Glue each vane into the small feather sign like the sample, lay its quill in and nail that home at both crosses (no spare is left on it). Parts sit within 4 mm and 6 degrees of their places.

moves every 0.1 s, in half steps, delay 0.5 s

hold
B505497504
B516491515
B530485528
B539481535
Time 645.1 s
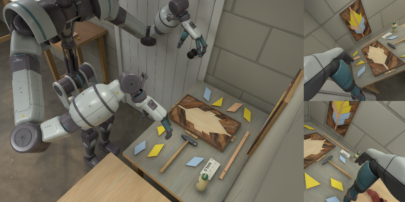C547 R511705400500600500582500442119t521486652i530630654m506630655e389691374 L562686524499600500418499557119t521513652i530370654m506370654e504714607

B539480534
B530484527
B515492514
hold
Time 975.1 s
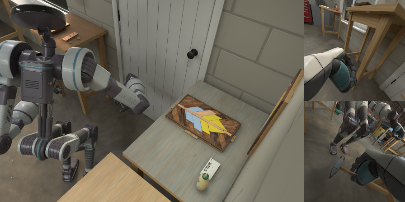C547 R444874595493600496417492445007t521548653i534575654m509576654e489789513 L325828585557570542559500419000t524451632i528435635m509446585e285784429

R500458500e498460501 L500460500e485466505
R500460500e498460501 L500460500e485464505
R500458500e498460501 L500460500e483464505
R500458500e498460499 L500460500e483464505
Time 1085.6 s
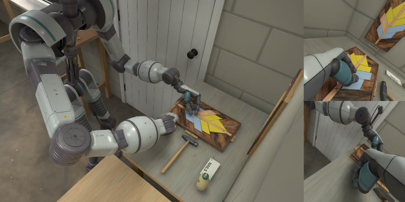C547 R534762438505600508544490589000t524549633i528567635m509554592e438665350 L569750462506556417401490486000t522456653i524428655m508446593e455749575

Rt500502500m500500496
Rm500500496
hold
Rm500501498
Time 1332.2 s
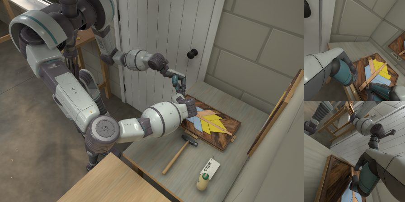C547 R555750470538586533455486588007t524538633i526578635m509554593e460679371 L555745495524558422413477456000t520452652i527437655m509446588e433747593

R509518502493526512500
R504512501496516507500t500502499i500498499m500500498
R500506500499506502500m500499496
Ri500498499
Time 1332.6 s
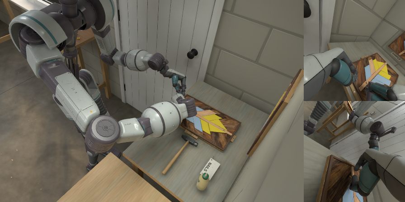C547 R555752470537589529462486592005t524540633i526578635m509554592e460678371 L555745495524558422413477456000t520452652i527437655m509446588e433747593

R499498498500500500500t500498501i500501501m500500503
R499500498499500502500t500496501i499503501
R499500498497500509500t500496501
R498500499494500514500
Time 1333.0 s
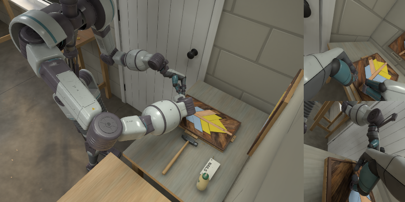C547 R556755470534592521475487596002t524542632i527576634m509554590e462676371 L555746495523558422413477456000t520452652i527437655m509446588e433746593

R500504500496500514500
R501506502497500509500
R500506500497500505500
R500504500
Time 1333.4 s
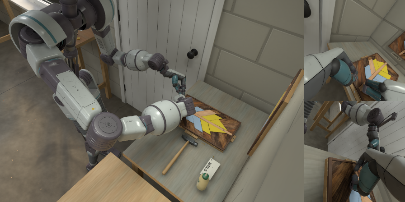C547 R556755469532593520475488596006t524539633i526578635m509554593e463675372 L555745495524558422413477456000t520452652i527437655m509446588e433746593

R500506500
hold
hold
R501504504t500500501
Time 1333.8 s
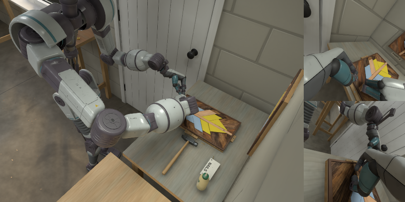C547 R556756469525595517476489596007t524539633i526578635m509554593e466673374 L555745495524558422413477456000t520452652i527437655m509446588e433747593

R504504505
R502504506
hold
hold
hold
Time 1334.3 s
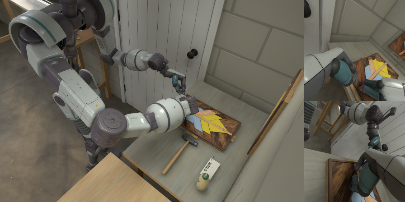C547 R556757469525595517476489597007t524539633i526578635m509554593e466673374 L555745495524558422413477456000t520452652i527437655m509446588e433746593

Rt500503501i500497501
Rt500504500i500496500
Rt501504500i501495500
Rt501503500i501495500
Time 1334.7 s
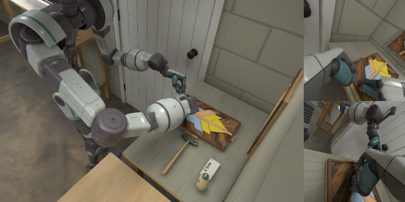C547 R556757470525595517476489597007t524539633i526578635m509554593e466673375 L555745495524559422413477456000t520452652i527437655m509446588e433746593

Ri501495500
Rt500502501i500495500
Rt500503500i500495500
Rt500504500i500495500
R502504499t500504500
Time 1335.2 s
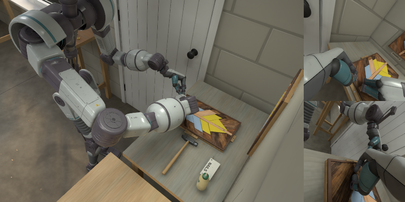C547 R556757470525595517476489597000t524543633i527573635m509554593e466674375 L555745495524558422413477456000t520452652i527437655m509446588e433746593

Rt500504500
Rt500504500
Rt501500499
Rt501502498i501497499m500500498
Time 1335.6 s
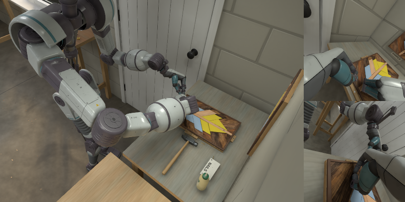C547 R556757470525595517476489597000t524546633i528567635m509554593e466674375 L555745495524558422413477456000t520452652i527437655m509446588e433746593

Rt501503498m500499496
hold
Ri500497499m500500496
Rm500500496
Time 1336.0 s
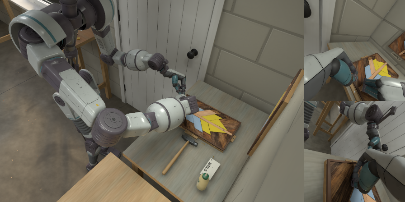C547 R556757470525595517476489597000t524549633i528566635m509554593e466674375 L555745495524558422413477456000t520452652i527437655m509446588e433746593

R499502498m500500496
R501498498m500500496
R502494499m500500496
R500488500
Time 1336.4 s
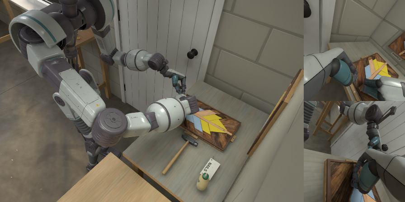C547 R556757470525595517476489597000t524548633i528566635m509553588e466674375 L555745495524558422413477456000t520452652i527437655m509446588e433746593

R500484500t500502499m500501499e503486495 Li500496501
R500480500i500498499m500501501e503484495
R500478500m500501502e503484495
R500474500m500500502
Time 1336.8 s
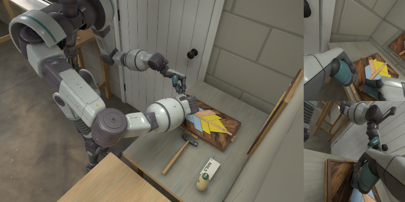C547 R556756470525595517476489597000t524548633i528566635m509554583e466673375 L555745495524558422413477456000t520452652i527437655m509446588e433747593

R500480500m500500502
R500490500 Li499497500
hold
hold
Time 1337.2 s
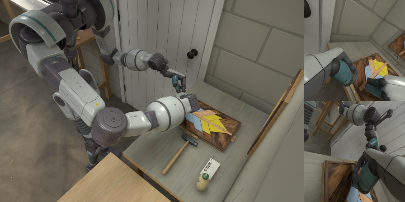C547 R556752470525595517476489597000t524548633i528566635m509555583e466670373 L555745495524558422413477456000t520452652i527436655m509446588e433747593

Li500497500
R498490501
R496472501
R494466500502502501500
R494474500504506507500
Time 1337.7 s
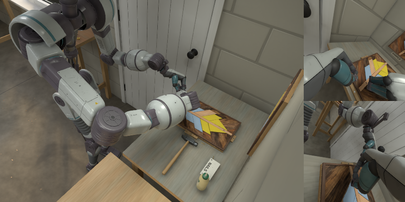C547 R556749470525595517476489597000t524548633i528566635m509555585e466669373 L555745495524558422413477456000t520452652i526436655m509446588e433747593

R496486499508512512500m500500501
R500492500511520517500e494502495
R501498498515524521500t501501499m500500501e492506494
R501496498515526523500m500500501
R501498498515526523500
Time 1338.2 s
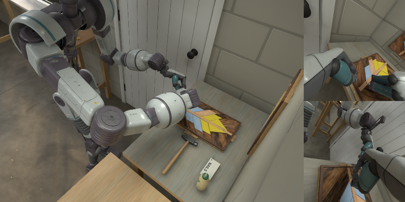C547 R555744470524595518478488597000t524548633i528566635m509555585e465667371 L555745495524558422413477456000t520452652i527437655m509446588e433747593

R501498498515526521500m500500501
R499498498515526521500i500499500
R499498498516526520500m500500501
R501498498517526522500
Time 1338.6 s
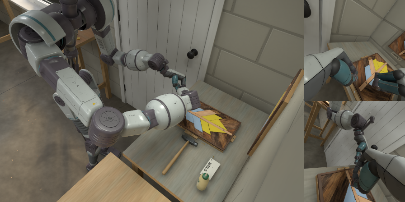C547 R555742470514596523494478597000t524548633i528565635m509555586e464668370 L555745495523558422413477456000t520452652i527437655m509446588e433747593

R499500496515526523500t500501500e485508492
R499498498515524521500
R499498498515524521500
R498502499515526523500
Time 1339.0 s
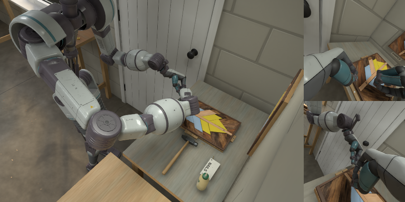C547 R554741470503595531518469593000t524548633i528565635m509554587e461671368 L555745495524558422413477456000t520452652i527437655m509446588e433747593

R499498496515526523500
R499498496516526520500e481504487
R499500496515526521500
R498500499515526521500
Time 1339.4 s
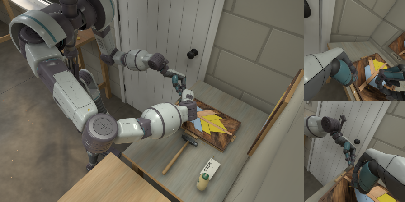C547 R554741470495591542540463584000t524548633i528565635m509554587e457673367 L555745495524558422413477456000t520452652i527437655m509446588e433746593

R498498499515526521500
R495502497515526523500e472520490
R497498497515526523500
R495500497515526521500
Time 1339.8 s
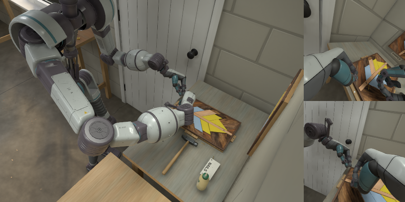C547 R553740470489584553561463570000t524548633i528565635m509554587e454674364 L555745495523558422413477456000t520452652i527437655m509446588e433747593

R497498497515526521500
R496500499515526521500e476512490
R496500499517526522500
R495500497517526522500
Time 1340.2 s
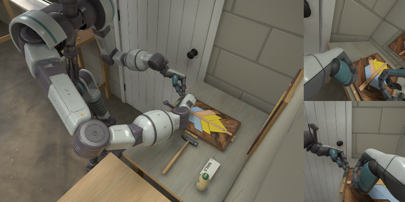C547 R553740470487576564579469553000t524548633i528565635m509554587e449676362 L555745495523558422413477456000t520452652i527437655m509446588e433746593

R495500497515526521500
R496500499515526521500e492484488 L500500494
R496500499515526521500 L502502485
R496500499512522519500 L503504476
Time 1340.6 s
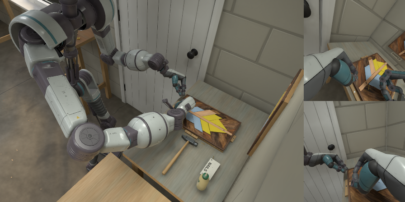C547 R552739470489566574592478533000t524548633i528565635m509554587e445678359 L555745495523558422413477456000t520452652i527437655m509446588e433746593

R498498499508516514500 L503502474
R498500501505510509500 L503502480
L502502491
R500498500501502502500 L499500498
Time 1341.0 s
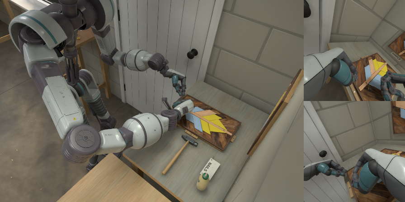C547 R551738470494555583599491512000t524548633i528565635m509554587e443674356 L555745494523558422413477456000t520452652i527437655m509446588e434747591

R500500500 Li500496501
hold
R501502502497496497500i500500499m500500501 L500500506
R502502501491490492500t500497500i499505500m500500503 L499498519
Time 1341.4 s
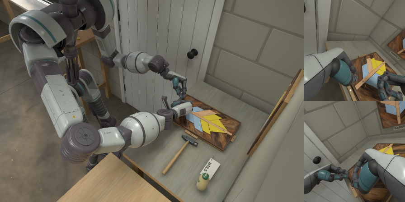C547 R551738470499550586600500501000t524548633i528565635m509554587e444670355 L556746490523559422413477456000t520452652i527437655m509446588e435748588

R504504501484484488500t500492501i499511500 L496498530e495490531
R505504503479482485500t500491500i499511500m499500503 L497496532e493488533
R505506503476480484500m499500503 L497498526i500498500e494490523
R507504502476478482500 Le497496509
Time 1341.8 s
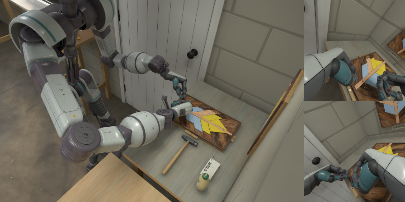C547 R551738470499550586600501501000t524548633i528565635m509554587e444670356 L556746490523558422413477456000t520452652i527436655m509446588e434748588

R505510503476478482500
R504508501478478482500
R506502500478478482500
R501506504476478484500
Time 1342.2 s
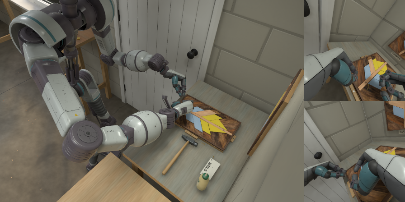C547 R551740470494561579599492513005t524540633i527576635m508554591e448667357 L555745496524558422413477456000t520452652i527436655m509446588e433746594

R502508506476478482500
R503508503476480482500
R503508503476480482500
R503506503476478482500
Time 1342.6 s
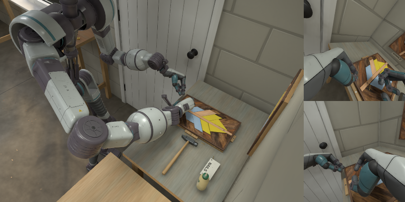C547 R553741470492574567593482531007t524538633i527578635m508554592e452664359 L555745496524558422413477456000t520452652i527437655m509446588e433746594

R503508503476478484500
R503510503476478484500
R504508505476478482500
R501510504476480482500
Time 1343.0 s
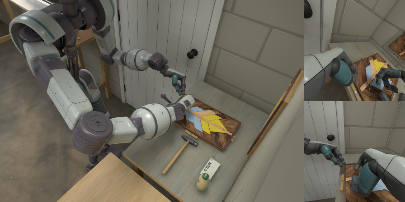C547 R553744470494586551584477548007t524538633i527578635m508554592e457659361 L555746497524558422413477456000t520452652i527437655m509446588e433746594

R501508504476480482500
R499508504476478484500 Li499496501
R499510504476478484500
R499512504478478482500e530456524
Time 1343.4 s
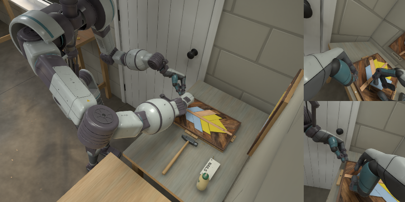C547 R554746470498594535572477566007t524538633i527578635m508554592e462654364 L555746496524558422413477456000t520452652i527437655m509446588e433746594

R501508504478480482500e531448526
R499508504478480483500e529456527 Li500498500
R497512503482484489500e520478519 Lt501498500
R499512502488490493500e509498510
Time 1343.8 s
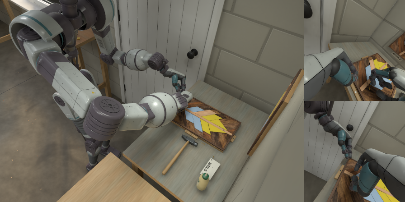C547 R554748470507598519558481579007t524538633i527578635m508554592e468647368 L555745496524558422413477456000t520452652i527436655m509446588e433746594

R502514499493494496500e503514503
R502520499e498526499
R500522500e495528497
hold
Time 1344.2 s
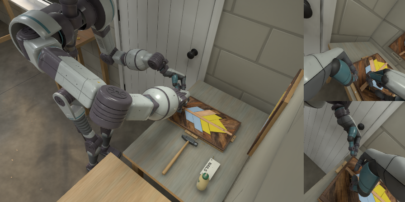C547 R555750471518598505543487590007t524538633i527578635m508554592e473639373 L555746497524558422413477456000t520452652i527436655m509446588e433746594

hold
hold
R498502501
hold
